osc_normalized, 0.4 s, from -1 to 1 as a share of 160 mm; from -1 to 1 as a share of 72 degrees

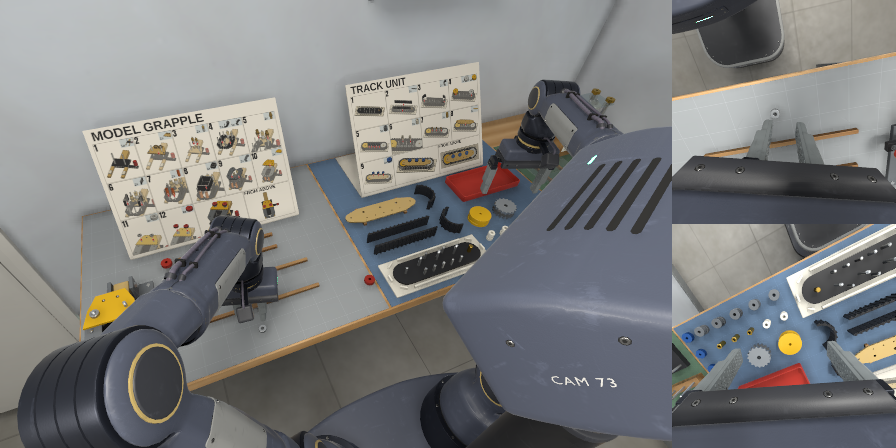R 410 -454 162, 0 0 -100, 34 94 0, 110. L 368 180 64, -2 1 -100, 28 96 1, 30. Base. Camera -43 204 749, 61 -29 -73, -39 -92 4

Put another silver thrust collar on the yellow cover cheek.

[0.000, 0.000, 0.000, 0.000, 0.000, 0.000, -1.00, -0.024, -0.059, -0.145, -0.001, -0.008, 0.006, 0.46, 0.000, 0.000, 0.000]
